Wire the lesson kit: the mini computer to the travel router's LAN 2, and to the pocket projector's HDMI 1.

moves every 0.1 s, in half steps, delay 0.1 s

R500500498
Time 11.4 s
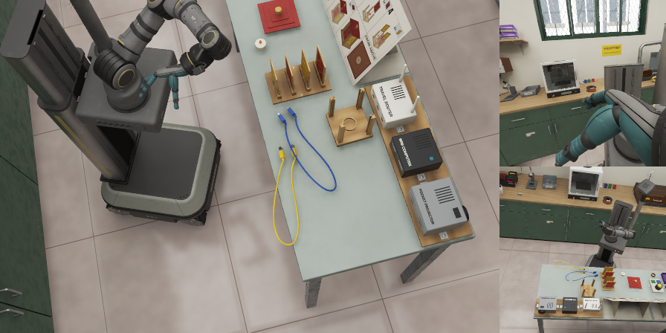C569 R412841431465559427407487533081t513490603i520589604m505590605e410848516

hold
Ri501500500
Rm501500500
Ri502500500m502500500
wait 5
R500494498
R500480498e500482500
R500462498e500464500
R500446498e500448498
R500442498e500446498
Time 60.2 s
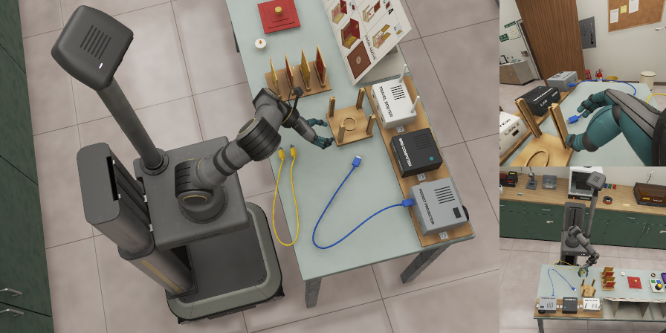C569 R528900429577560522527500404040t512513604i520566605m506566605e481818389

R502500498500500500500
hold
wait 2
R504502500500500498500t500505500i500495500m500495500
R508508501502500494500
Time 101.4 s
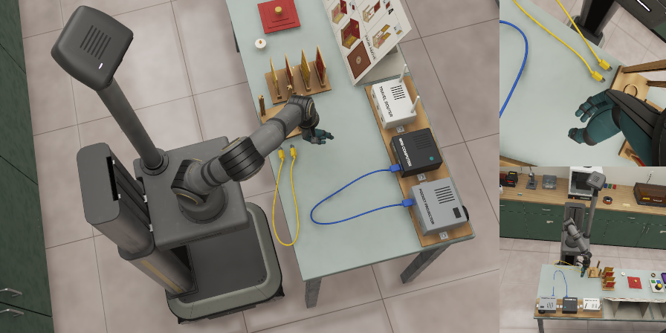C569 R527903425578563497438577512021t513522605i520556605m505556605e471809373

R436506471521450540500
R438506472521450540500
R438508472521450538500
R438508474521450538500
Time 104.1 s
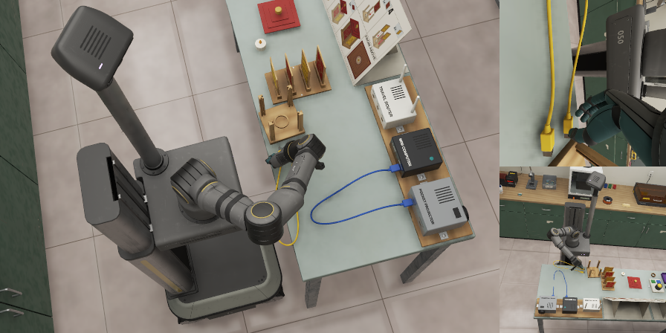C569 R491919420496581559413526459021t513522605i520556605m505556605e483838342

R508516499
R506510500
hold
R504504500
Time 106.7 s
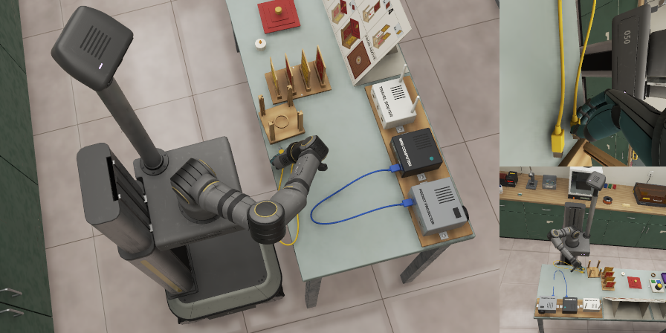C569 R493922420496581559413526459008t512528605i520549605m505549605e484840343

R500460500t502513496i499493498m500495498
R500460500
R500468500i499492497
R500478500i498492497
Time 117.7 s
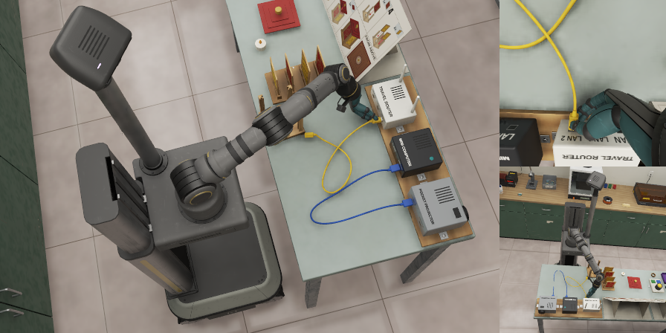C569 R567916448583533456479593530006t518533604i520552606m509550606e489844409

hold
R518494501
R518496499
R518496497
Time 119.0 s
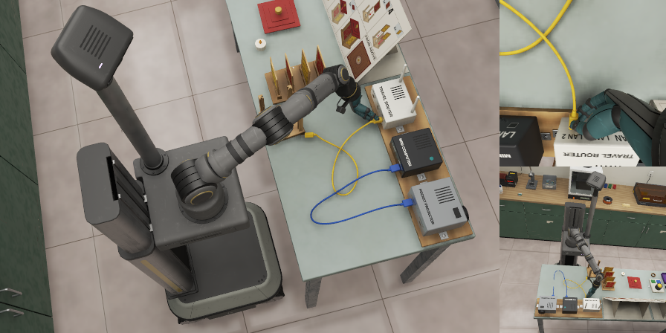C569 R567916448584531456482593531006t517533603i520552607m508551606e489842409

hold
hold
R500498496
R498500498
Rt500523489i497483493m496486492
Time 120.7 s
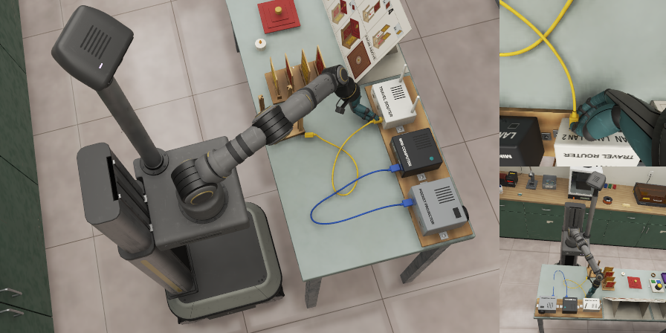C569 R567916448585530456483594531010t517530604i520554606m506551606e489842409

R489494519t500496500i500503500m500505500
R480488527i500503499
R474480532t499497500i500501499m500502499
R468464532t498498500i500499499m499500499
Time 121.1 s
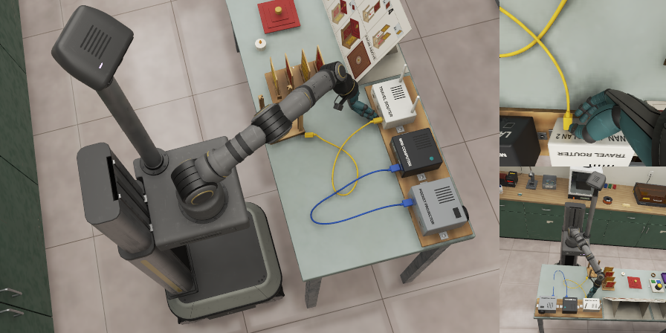C569 R566915450585530456483594531015t516528604i520557606m506555606e488842411

R462448525t497498501i500498500m499499500
R455436511t497498500
R450432494t498499500i500498500m500499500
R455440485
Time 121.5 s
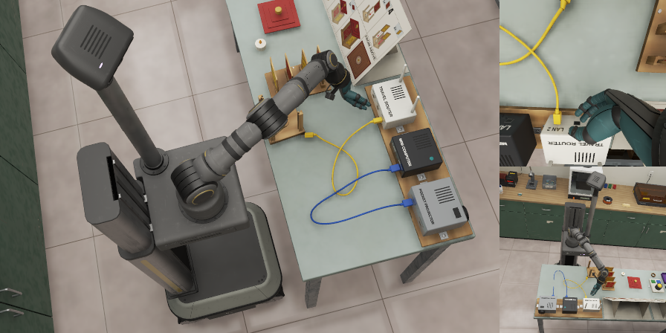C569 R559907456585530456483594531018t514525605i520556606m505555606e485836412

R463454483
R479474488
hold
hold
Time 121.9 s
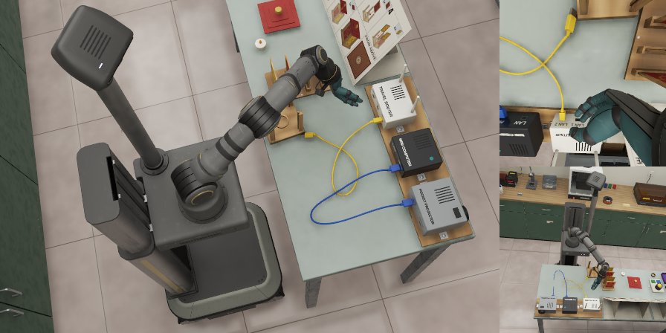C569 R552898454585530456483594531018t513524604i520555606m505555605e481827408

hold
hold
Rt499496501i499505501m500497498
Rt500486502i498516502m499487488
Rt500474501i497527501m499481472
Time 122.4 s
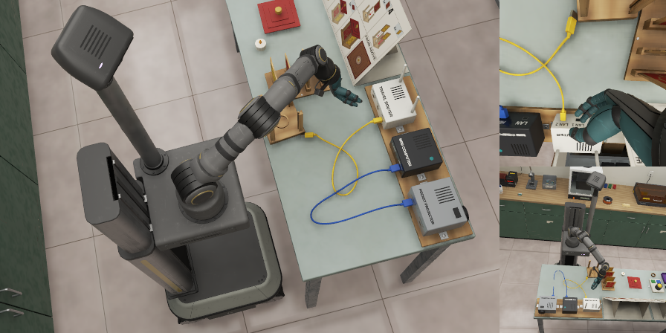C569 R551898453585530456483594531020t513522605i520557606m505553604e481826408

Rt501471498i495528497m499485466
Rt500478497i495519496m501494473
Ri495508497
hold
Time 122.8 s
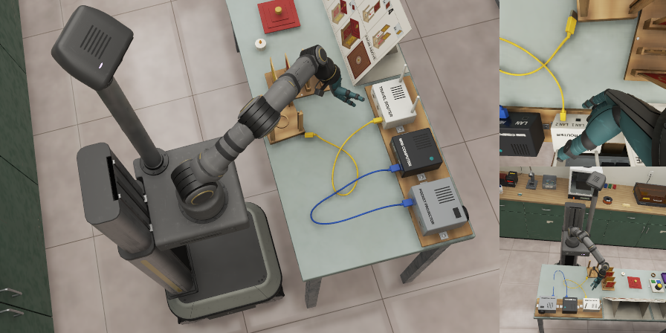C569 R551898453585530456483594531056t513493604i515586605m505535567e481826408

Rm500501497
Ri500501500m500501497
Rt500502501i500493502
R496498498502506504500t500508501i500487501
R492498495505512508500t500511501i500488501
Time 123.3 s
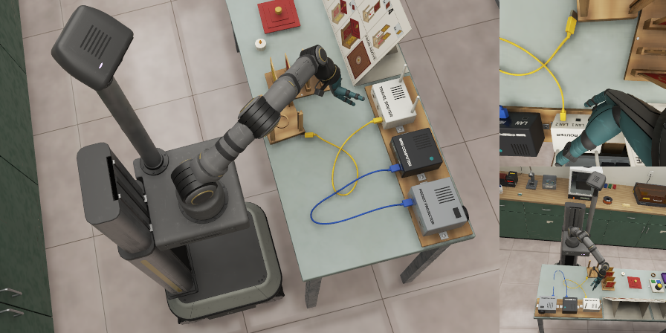C569 R551898453585530456483594531059t512490603i513587604m505536563e481826408

R487498491509522515500t500511500i500492499
R481498487513532519500t500509500i500491499
R477498484516542523500t500505499i500489500
R473500482518548527500t500504498i500488500
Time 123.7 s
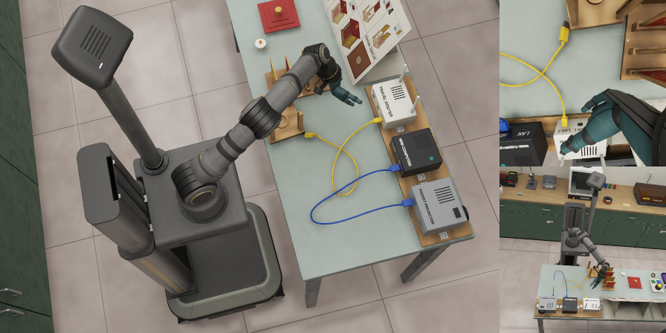C569 R549898452576538448480591537039t513503606i513572605m505536562e482827407

R471500480520550529500t500509499i500488500
R471498478520550531500t500510500i500495500
R471500478520552531500t500511500i500495500
R473504478520552531500t500511500
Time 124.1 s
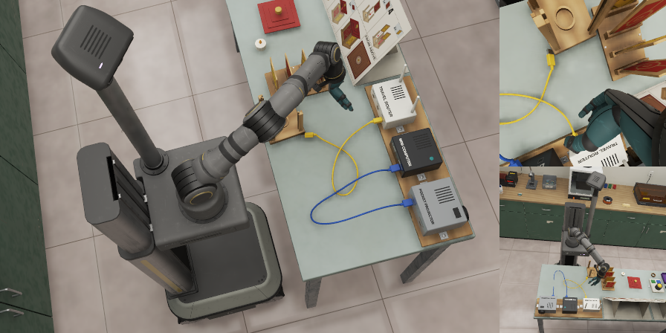C569 R543898448549557434479581554024t513511604i513559605m505536562e484829405

R473508480520552531500t500503500i500495499
R471512482520550531500t501514497i502483495m500500498
R471516484520552531500t500502500i500499500m500501500
R471518484520552529500t501508498i501495499m500501500e523514456
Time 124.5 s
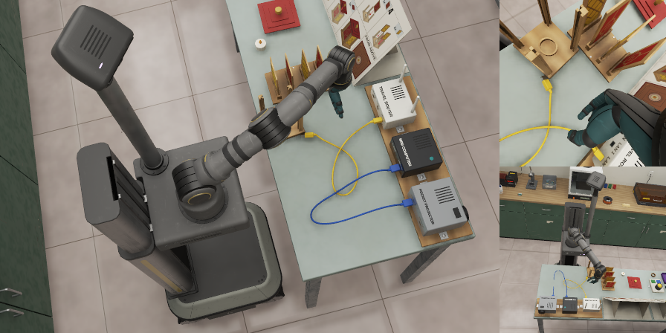C569 R537900445514571431484570569010t513521604i513552604m505536562e487832401

R471520482520552529500t500498501i499508502m500500501e526518446
R471520482520550529500e526520438
R473518484520546529500e520516441
R475516486518542525500e516514443
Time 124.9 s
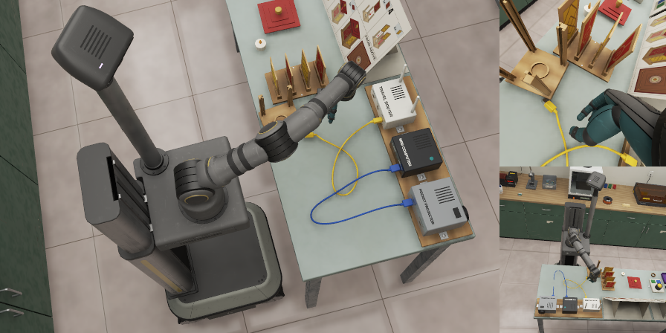C569 R530904442479579442496559581008t513524604i513553605m505537562e492834393

R481514489513532519500e511512453
R487510491509522513500e509512465
R492504495e507508482
R496500498502504504500
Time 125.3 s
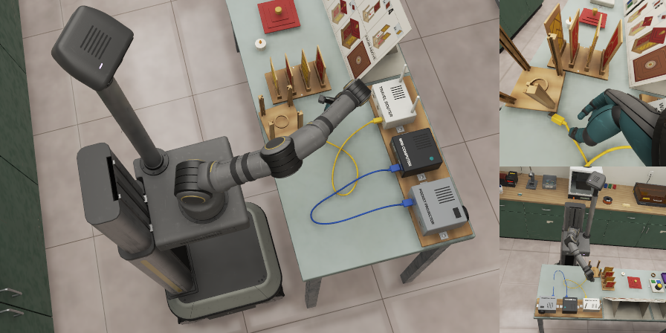C569 R525907441457579456507552585010t513523604i513555605m505537562e494837384

hold
hold
hold
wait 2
R494506500500500498500
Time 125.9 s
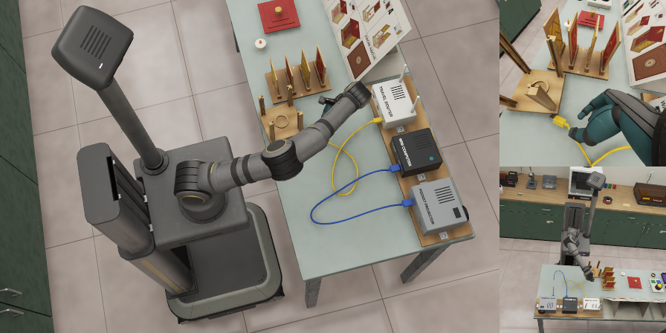C569 R525907441455578457508551586010t513523604i513555605m505537562e495837383

R486514499
R474526500502502498500
R464536501502502496500
R462542501
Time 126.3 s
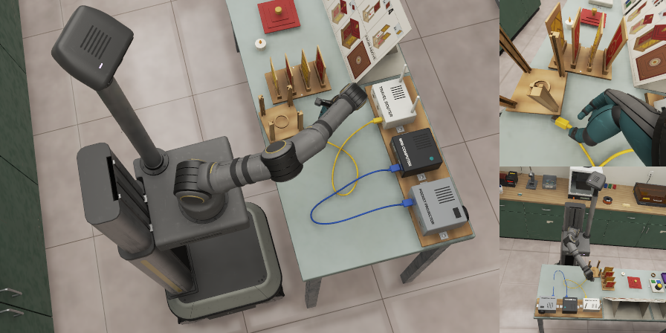C569 R522910441456579458509551586010t513523604i513555605m505537562e494837382

R466542498
R478536494500500498500
R489530491
R497524490
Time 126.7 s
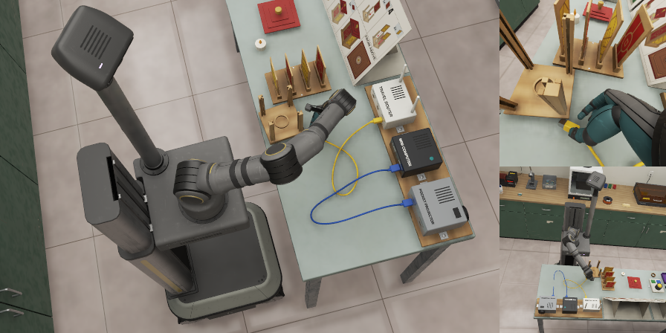C569 R517917441457580458510550586010t513523604i513555605m505537562e494836380

R501522488
R503516490
R503512492
hold
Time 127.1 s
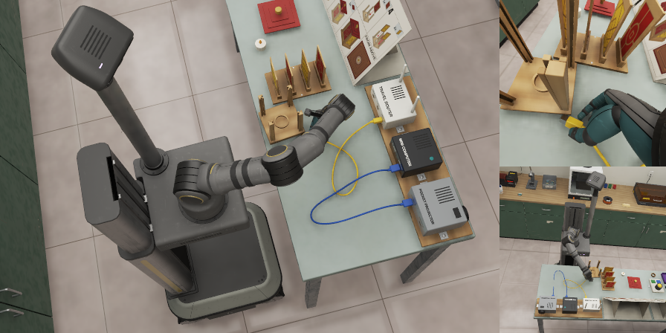C569 R516921439457580458510550586010t513523604i513555605m505537562e495837379

hold
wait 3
R498498498t500505500i500496500
hold
Ri500496500
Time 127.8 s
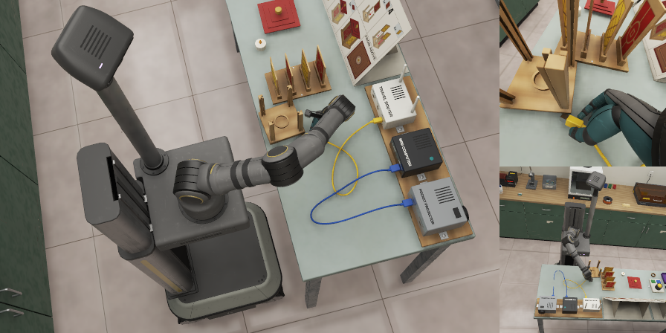C569 R516922439457580458510550586007t513525604i513554605m505537562e495837379

Ri500496500
Rt500502499i501497499
Rt500504499m500500498
Rt500506499i501496499m500500497
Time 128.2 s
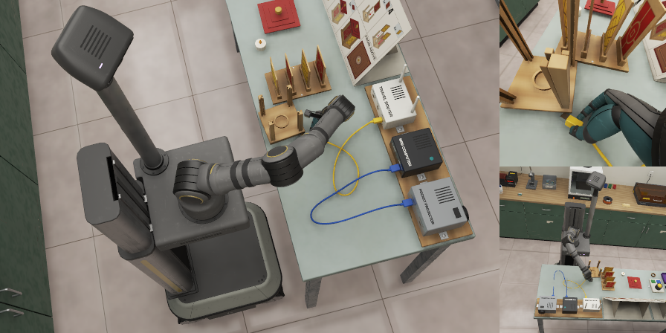C569 R516922439457580458510550586005t513526605i513552605m505537562e495837378

R500500498502500500500
R500500496510500503500t500505499i500496499m500500497
R500502494520498505500t500504499
R503504490530498508500
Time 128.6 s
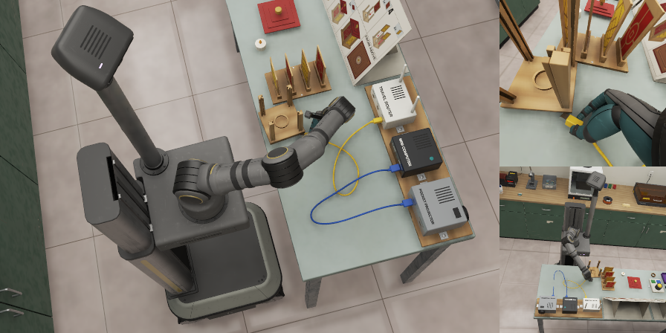C569 R516922438457581461510547588004t513528605i513552605m505537559e495837378

R505506490535498509500e506540438
R505506488537498511500e507556430
R505506488539496511500e505568430
R505508488539496511500e501576434
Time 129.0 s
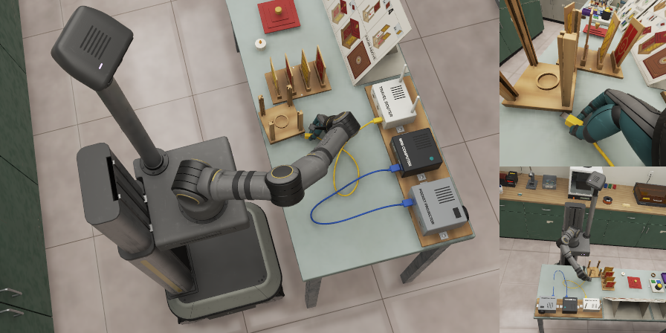C569 R517923437452585478506528596004t514527605i513551605m505537558e496844368

R505510488537498509500e496582440
R505508490533498508500e492578449
R505508490530498508500e493574461
R505508492520498505500e494548477
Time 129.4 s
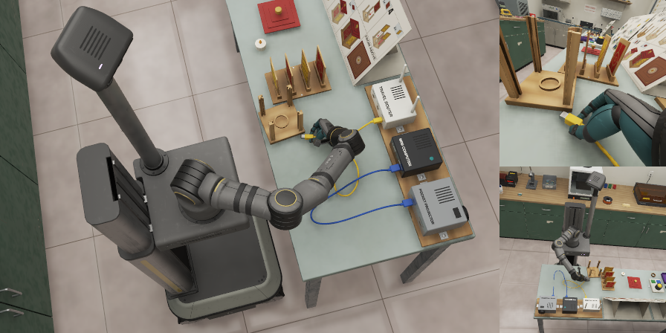C569 R517924437448585495503508600004t514527605i513551605m505537558e496857357

Re497524490
hold
R500506500
Rt497504499
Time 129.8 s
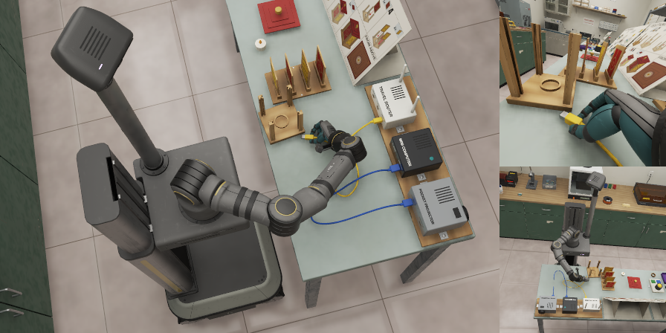C569 R517924436446584502502499600004t515527605i513551605m505537558e495863354

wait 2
R500504500t497509497i501493498
R500502500t498514495i502488496m500500498
Rt498517494i502485495
Rm500500497
R500496498i503485494
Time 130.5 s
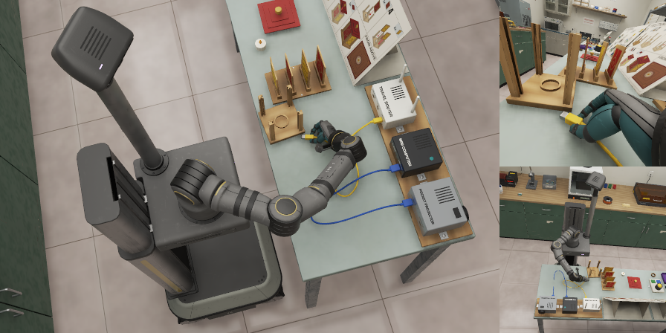C569 R517924436446584502502499600003t514528604i513551605m505537557e495863354

R500490498m500500498
R500478500
R500468500
R500462500m500501499
